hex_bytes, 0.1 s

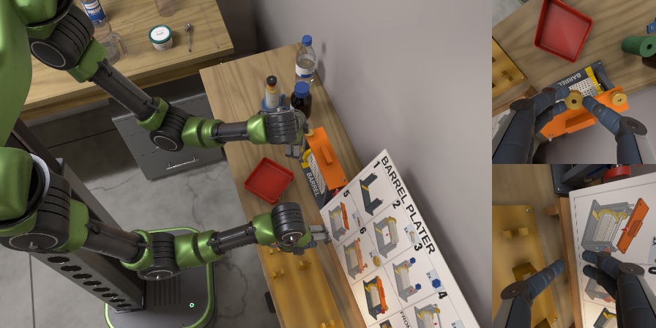R 114 1235 427, 62 77 18, 74 -64 21, 23, tips 0 -21 145, 12 20 146, -12 19 147. L 69 1157 684, 13 99 0, 28 -4 96, 18, tips 0 20 145, 12 -14 147, -12 -16 146. Base. Camera 1356, -6 87 48, 100 7 0

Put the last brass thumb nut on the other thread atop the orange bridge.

7FC7FF800800800800D098008008008008008008008008006ED7B97FE81A8328D6F9D800800800800800800800800800800800800
